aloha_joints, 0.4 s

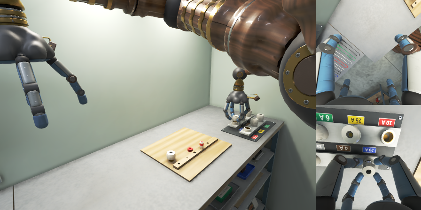R joints 82 99 -113 109 92 -65 -24, 542 -556 77, -1 0 -100, 65 76 0, 53, tips 0 -36 179, 36 0 179, 0 36 179, -36 0 179. L joints -31 108 78 108 -111 -95 10, 578 453 391, 0 0 -100, 0 -100 0, 195, tips 0 110 179, 110 0 179, 0 -110 179, -110 0 179. Torso joints 320. Base. Camera 95 468 501, 74 -61 -30, -65 -76 -5
[-0.541, 1.892, 1.370, 1.887, -1.937, -1.653, 0.176, 1.00, 0.000, 0.110, 0.179, 0.110, 0.000, 0.179, 0.000, -0.110, 0.179, -0.110, 0.000, 0.179, 1.429, 1.732, -1.973, 1.903, 1.600, -1.141, -0.424, 0.27, 0.000, -0.036, 0.179, 0.036, 0.000, 0.179, 0.000, 0.036, 0.179, -0.036, 0.000, 0.179, 0.320, 0.000, 0.000, 0.000]

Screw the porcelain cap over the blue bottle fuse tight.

[-0.541, 1.893, 1.368, 1.886, -1.939, -1.654, 0.177, 1.00, 0.000, 0.110, 0.179, 0.110, 0.000, 0.179, 0.000, -0.110, 0.179, -0.110, 0.000, 0.179, 1.432, 1.734, -1.971, 1.912, 1.592, -1.140, -1.170, 0.27, 0.000, -0.037, 0.179, 0.037, 0.000, 0.179, 0.000, 0.036, 0.179, -0.037, 0.000, 0.179, 0.319, 0.000, 0.000, 0.000]
